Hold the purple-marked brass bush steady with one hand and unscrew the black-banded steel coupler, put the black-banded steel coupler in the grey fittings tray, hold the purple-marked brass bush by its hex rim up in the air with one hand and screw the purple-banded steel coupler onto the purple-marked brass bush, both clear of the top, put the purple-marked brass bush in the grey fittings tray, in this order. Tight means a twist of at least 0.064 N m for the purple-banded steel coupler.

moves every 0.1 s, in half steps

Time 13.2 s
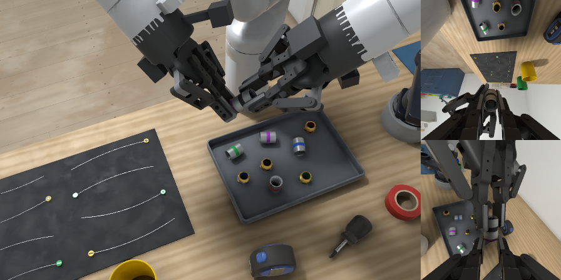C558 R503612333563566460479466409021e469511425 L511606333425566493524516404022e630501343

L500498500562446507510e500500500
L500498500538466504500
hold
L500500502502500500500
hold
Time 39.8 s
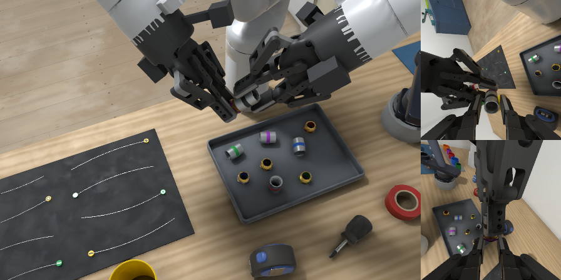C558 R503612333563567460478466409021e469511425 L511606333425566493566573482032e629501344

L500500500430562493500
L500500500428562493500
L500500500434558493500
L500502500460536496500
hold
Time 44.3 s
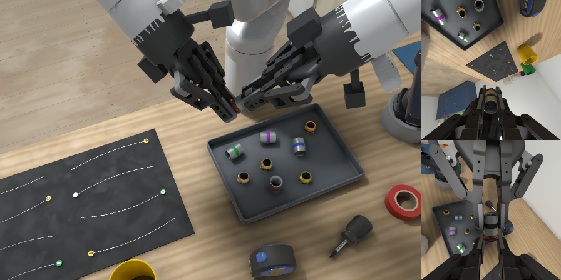C558 R503612333563567460479466409021e469511425 L511606334425566493487475404022e630501343

L498500500502498500500
hold
hold
hold
hold
hold
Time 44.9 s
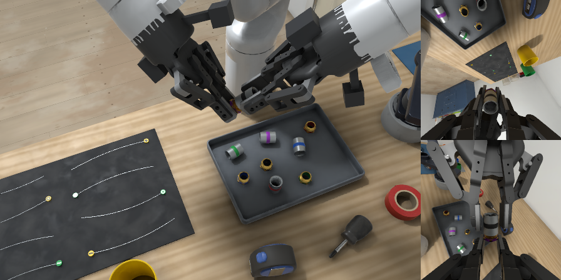C558 R503612333563567460478466409021e469511425 L511606333425566492490478403032e629501344

L500500500470528497500
L500500500438556493500
L500498500428564493500
L500500502428564493500
L500502500430562493500
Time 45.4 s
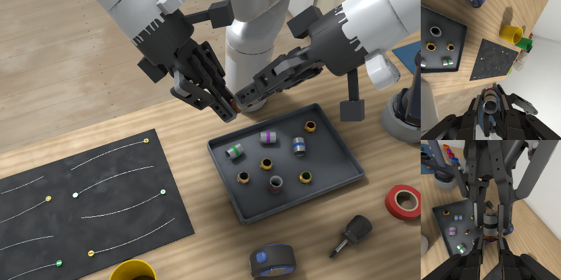C558 R503612333563567460478466409021e469511425 L511606333426567493445434449032e630501344

L500500498430562495500
L500500500430562495500
L500500500430562493500
L500500502428562493500
L500500500428562495500
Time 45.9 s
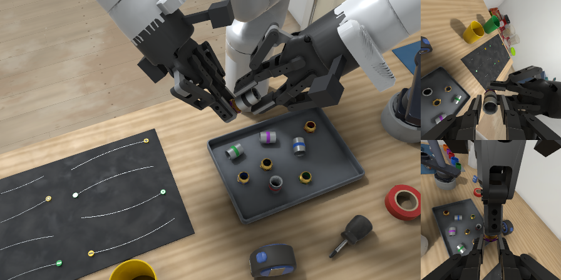C558 R503612333563567460478466409021e469511425 L511606333426566493435430530032e630501344

L500500500430562493500
L500500498430562493500
L500500500430562493500
L500500500430562493500
L498500500430562495500
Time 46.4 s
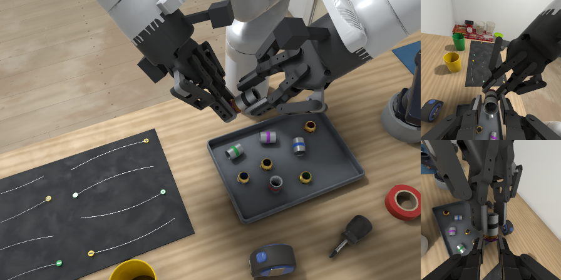C558 R503612333563567460478466409021e469511425 L511606333426566492479487597032e629501344

L500500500430562495500
L502502500430562493500
L500500500430562493500
L500500500430562493500
L500500500430562493500
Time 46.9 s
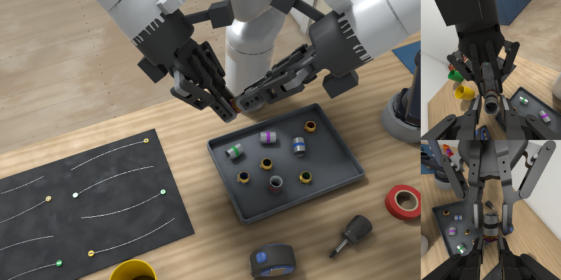C558 R503612333563567460478466409021e469511425 L511606333425566492532546583032e629501344

L500500500430564493500
L500500500430564493500
L500500500430562493500
L500500502430562493500
L498500500428562493500
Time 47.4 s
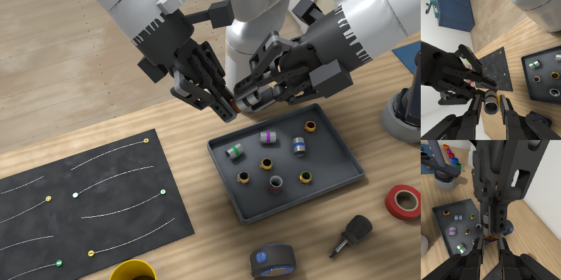C558 R503612333563567460478466409021e469511425 L511607333425566493567574494032e629501343

L500500498430562493500
L500500500430562493500
L500498500430562493500
L500502502430562493500
L500500498434558495500
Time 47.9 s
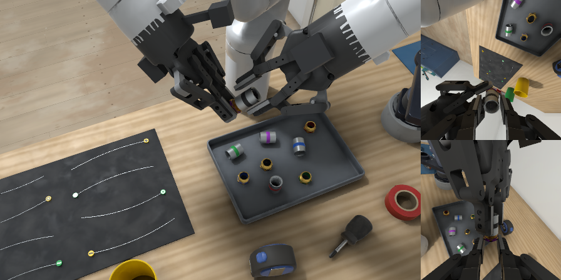C558 R503612333563567460478466409021e469511425 L511606333425566493541538417032e629501343

L502502500460534496500
L500500502488510499500
hold
L500502500502500498468
hold
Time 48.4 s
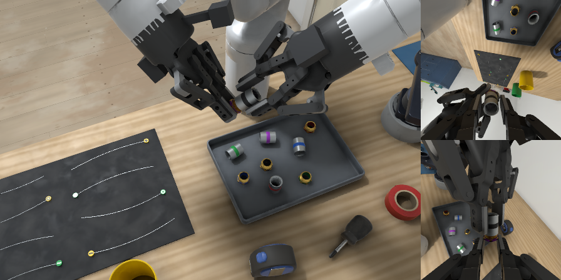C558 R503612333563567460478466409021e469511425 L511607333425566493533527409028e629501343

hold
hold
L502502502506494500500
L500502502532470504500
L500500502560446507500
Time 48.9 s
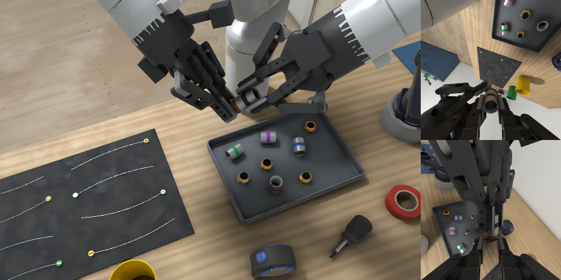C558 R503612333563567460479465409021e469511425 L511606333425566493546543422022e629501343

L502500502572436507500
L500500502574436508500
L500500502574436508500
L500500502574436508500
L500500502574436508500
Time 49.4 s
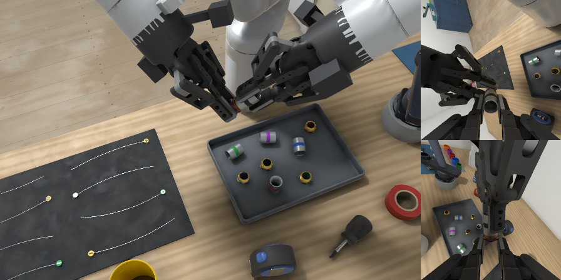C558 R503612333563566460479466409021e469512425 L511607333426566493566575507022e629501343

L498498502574434508500
L498498504574434508500
L498498502574436510500
L498498502574436510500
L498498502574436508500
